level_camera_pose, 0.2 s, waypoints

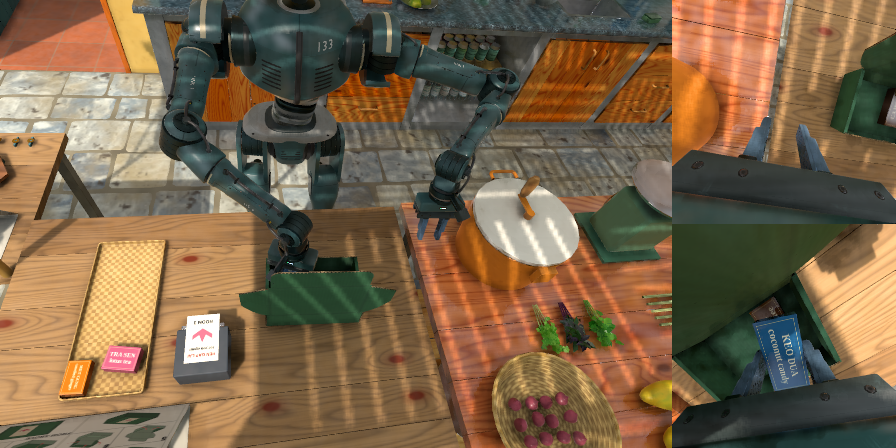R -6 898 458, -1 100 -4, -97 0 24, 49. L 342 813 561, 2 97 -25, -100 0 -8, 36. Base. Camera 1023, 10 81 57, 99 -12 0
R498724365499600496403500524049 L585703390502597475400500492036 B500500500

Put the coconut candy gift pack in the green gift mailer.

R498724365499600496403500524041 B501480557
